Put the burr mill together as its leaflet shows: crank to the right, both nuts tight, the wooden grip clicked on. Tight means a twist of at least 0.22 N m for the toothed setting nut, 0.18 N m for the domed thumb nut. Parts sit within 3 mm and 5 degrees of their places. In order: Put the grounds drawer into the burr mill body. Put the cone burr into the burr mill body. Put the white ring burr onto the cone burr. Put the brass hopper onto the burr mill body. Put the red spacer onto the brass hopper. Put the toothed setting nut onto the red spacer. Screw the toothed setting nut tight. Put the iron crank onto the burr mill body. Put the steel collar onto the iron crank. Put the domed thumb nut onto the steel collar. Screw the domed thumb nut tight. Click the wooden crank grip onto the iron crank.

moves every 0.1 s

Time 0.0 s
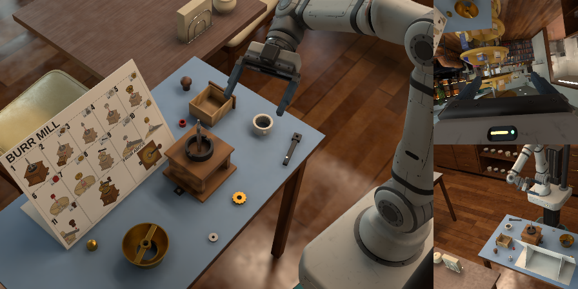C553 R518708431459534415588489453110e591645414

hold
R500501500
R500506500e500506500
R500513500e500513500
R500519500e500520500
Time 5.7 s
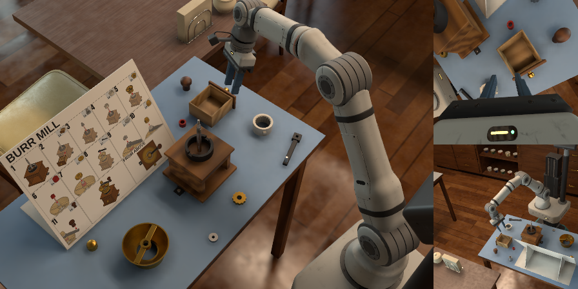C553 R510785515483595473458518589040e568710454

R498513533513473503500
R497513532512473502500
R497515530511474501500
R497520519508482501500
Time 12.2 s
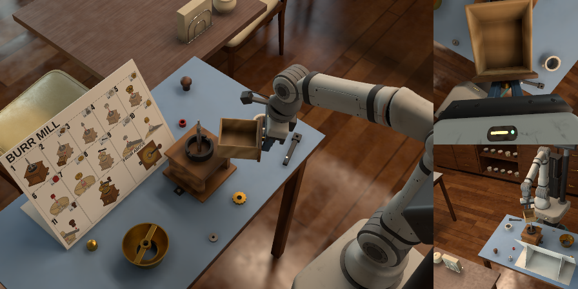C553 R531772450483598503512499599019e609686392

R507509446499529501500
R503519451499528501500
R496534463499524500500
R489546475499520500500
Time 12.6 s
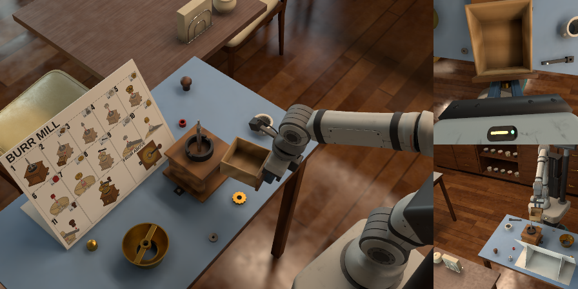C553 R534777433484598509545499589019e621687389

R485555485499516500500
R486554490499513500500
R491544495499508501500
R494532500
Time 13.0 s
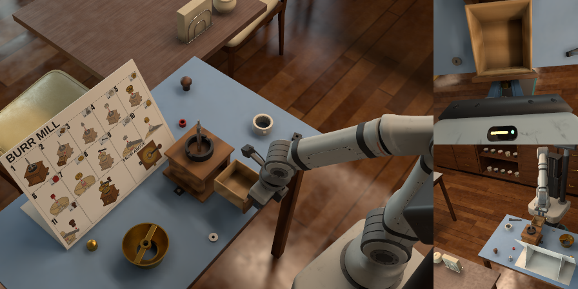C553 R528800426487599511564500577019e606686396

R497517501500501501500
R499507501
hold
R500500501
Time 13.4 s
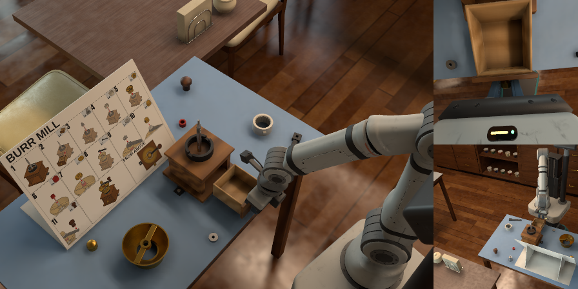C553 R528804427486598511564500577019e602685398

hold
hold
hold
R496501503502499500500
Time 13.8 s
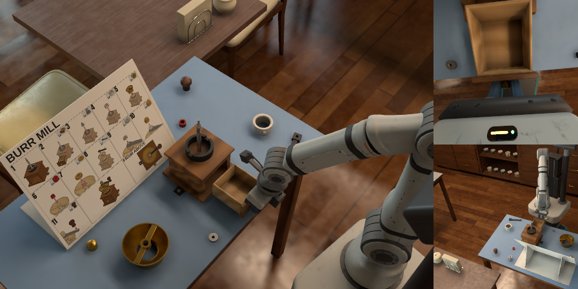C553 R527804427486598511564500577019e602685398

R492504507502498501500
R489504510502499501500
R489503511
R488501511
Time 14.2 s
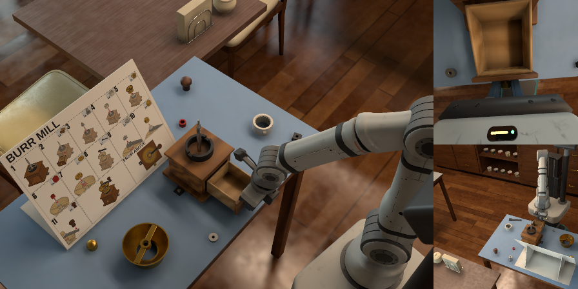C553 R524806430485598513563499577019e597686399

R485501513
R479500517
R473500522
R471500525
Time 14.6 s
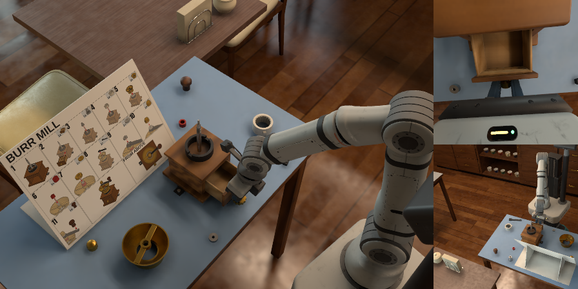C553 R514806438486598513563499577019e588687403

R472500524
R477499519
R483500514
R489500509
